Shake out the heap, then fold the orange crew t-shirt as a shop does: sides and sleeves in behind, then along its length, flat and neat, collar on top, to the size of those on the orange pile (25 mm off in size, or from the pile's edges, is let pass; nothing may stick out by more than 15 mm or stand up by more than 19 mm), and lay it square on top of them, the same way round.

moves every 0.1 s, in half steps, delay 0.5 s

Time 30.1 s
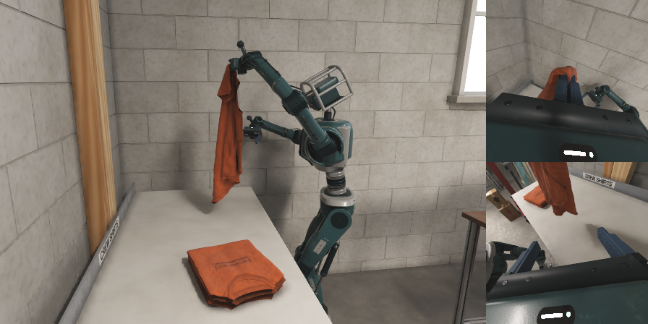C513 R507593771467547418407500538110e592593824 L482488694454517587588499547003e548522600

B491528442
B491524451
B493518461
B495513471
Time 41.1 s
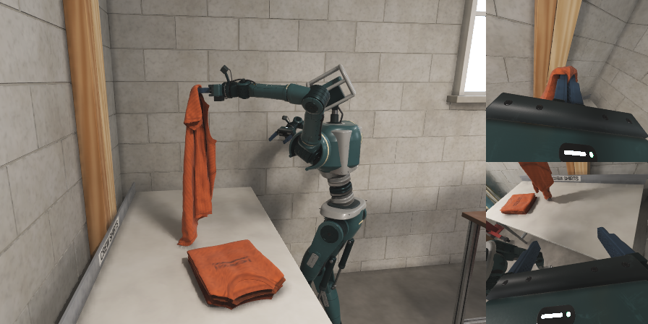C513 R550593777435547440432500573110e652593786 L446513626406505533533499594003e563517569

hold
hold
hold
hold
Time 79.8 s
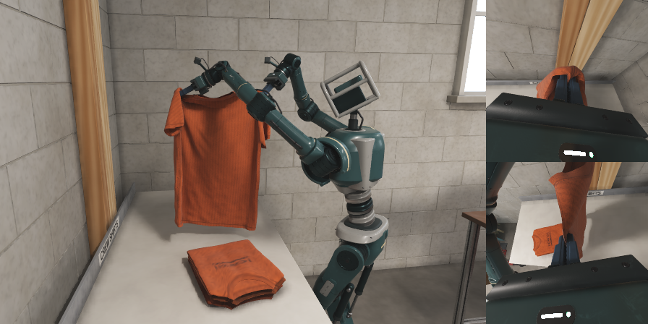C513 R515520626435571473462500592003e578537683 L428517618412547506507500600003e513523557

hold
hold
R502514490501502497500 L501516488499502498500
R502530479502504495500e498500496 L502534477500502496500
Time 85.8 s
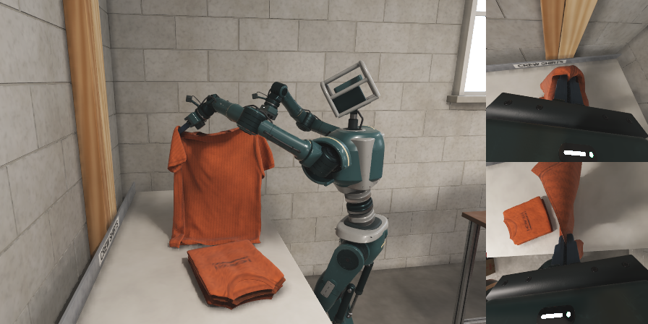C513 R513559640454588487472500596003e579552696 L424559629423561517521500598003e504535556

hold
hold
hold
hold
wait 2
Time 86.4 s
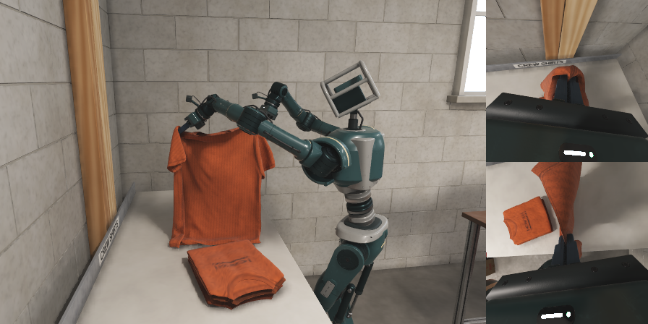C513 R513559640454588487472500596003e579552696 L424559629423561517521500598003e504535556

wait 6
B501499500
B505495500
R501500502 B511489500
B519481500
B526475500
B531470500
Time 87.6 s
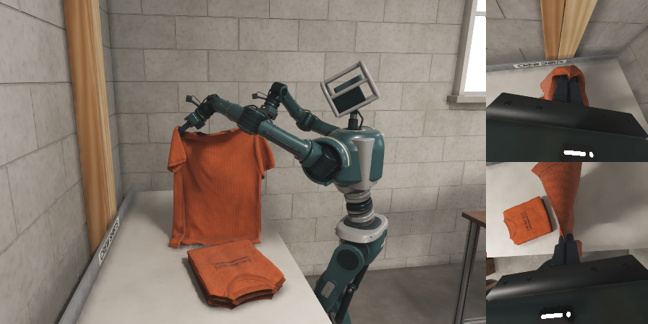C513 R513559640454588487472500596003e579552696 L424559629423561517521500598003e504535556

B533467500
B533466500
B531468500
B527473500
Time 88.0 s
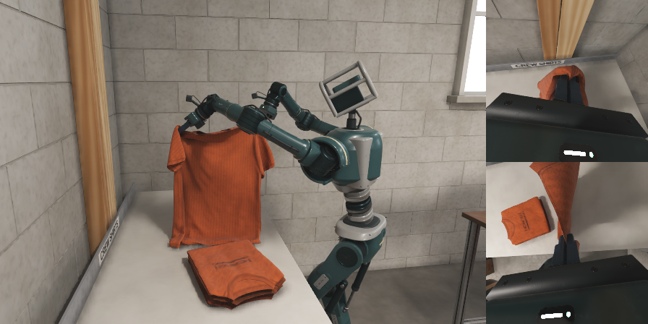C513 R512559645454588487472500596003e578552702 L424559635423561517521500598003e503535562

B522478500
B516484500
B509492500
hold
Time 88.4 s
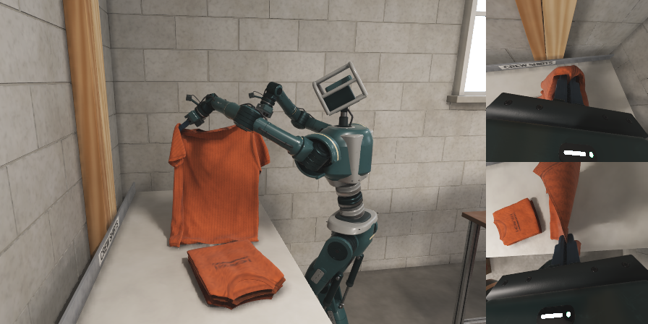C513 R509559665454588487472500596003e575552721 L421559654423561517521500598003e500535581

hold
hold
hold
hold
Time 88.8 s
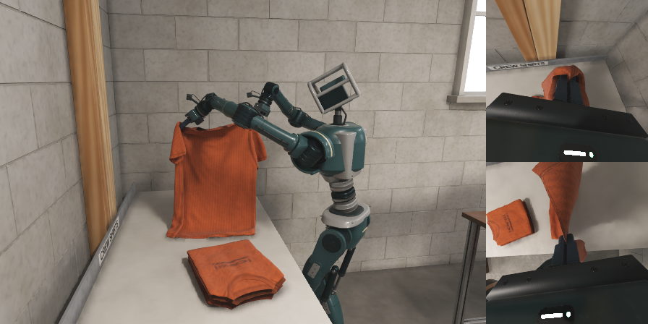C513 R507560679455588487472500596003e573552735 L419559669423562516521500598003e499535595

hold
hold
hold
R500502500 L500502500
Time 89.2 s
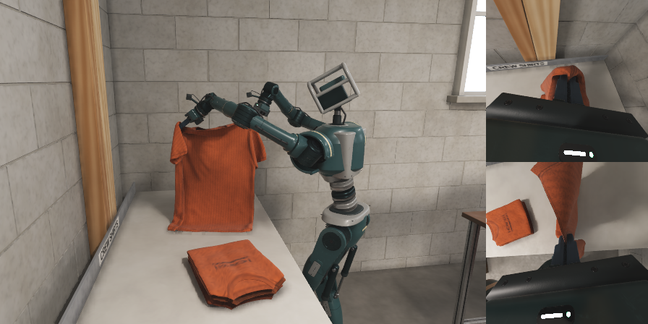C513 R507559679454588487472500596003e573552735 L419559668423561517521500598003e498535595

R500512500e500512500 L500510500e500510500
R500526500e500526500 L500526500e500526500
R500538500e500538500 L500540500e500540500
R500548500e501546502 L500550500e499546498
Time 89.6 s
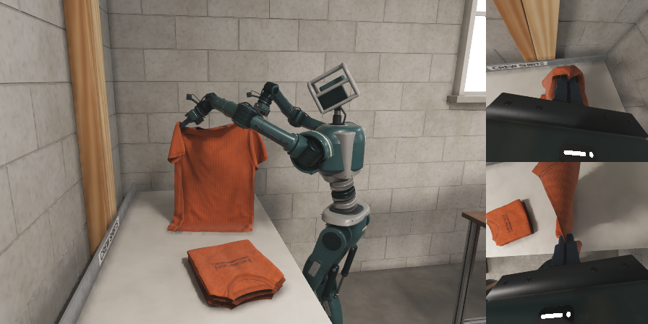C513 R507559679454588487472500596003e573552735 L419559669423561517521500598003e498535596

R500552500e499550503 L500552500e499546498
R500546500e501546502 L500546500e500542500
R500544500e500544500 L500544500e500544500
R500544500e500544500 L500544500e500546500
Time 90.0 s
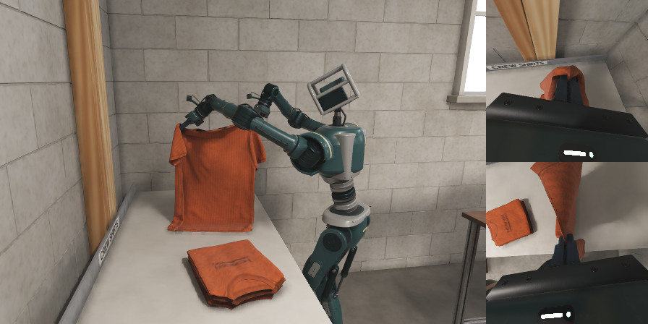C513 R507562679454588487472500596003e573555736 L419562669423561517521500598003e498538596

R500544500e500546500 L500544500e500546500
R500544500e500546500 L500544500e500544500
R502544499e500544500 L500542500e500544500
R502540499e500542500 L500540500e500542500
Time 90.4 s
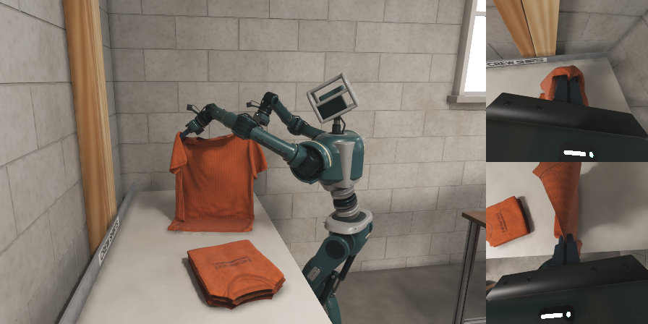C513 R507573680454588487472500596003e573565736 L419572669423561517521500598003e498547595

R500532500e501536497 L500534500e501540502
R500520500e501524497 L500520500e501530502
hold
hold
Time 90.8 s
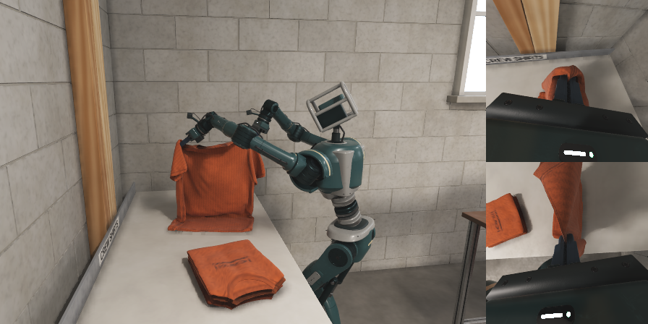C513 R507582680454588487472500596003e573575736 L419582669423561517521500598003e498557595

hold
hold
hold
hold
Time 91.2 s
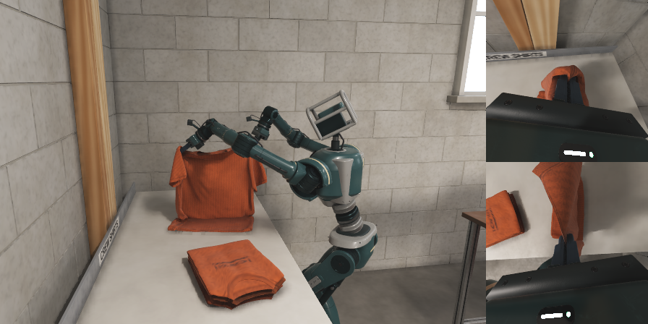C513 R507590680454588487472500596003e573582735 L419589669423561517521500598003e498565596

B502498500
B508492500
B516484500
B523476500
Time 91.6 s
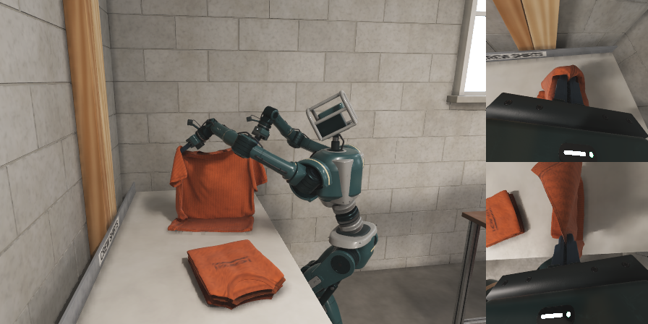C513 R507589679454588487472500596003e573582735 L419589669423561517521500598003e498565596

B529471500
B532468500
B533467500
B532468500
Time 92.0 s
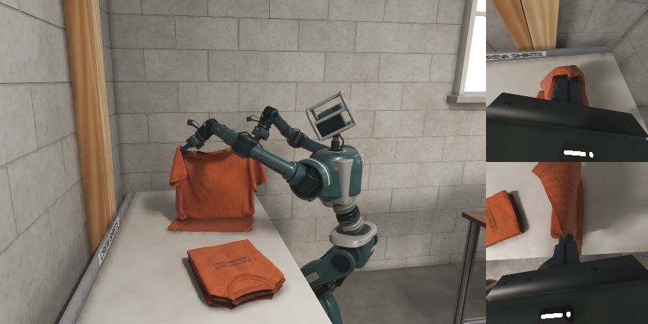C513 R507589681454588487472500596003e573582737 L419589670423561517521500598003e498565597

B529471500
B524475500
B517482500
B510490500
